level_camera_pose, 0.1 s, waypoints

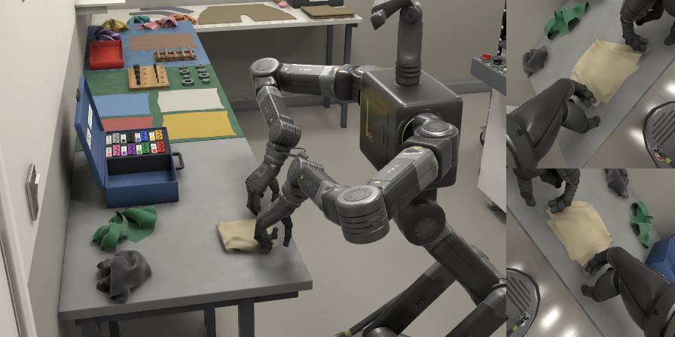R 31 939 1664, 14 99 9, -82 17 -54, 27, tips 15 26 125, 24 67 125, 6 68 126, -10 41 66, -21 39 59. L 54 934 1478, 17 98 -3, 97 -18 -14, 27, tips 15 -26 125, 24 -68 125, 6 -68 126, -10 -40 66, -22 -39 60. Base. Camera 1808, 0 44 90, 100 1 0
R508735666514599509418517446027t500500500i500500500m500500500r500500500l500500500 L514733619517598497597482486027t500500500i500500500m500500500r500500500l500500500 B500500500

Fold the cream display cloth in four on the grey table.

R508735666514598510418517446027i501501500 L514732619517598497597482486027i499500500m500501500r500500499
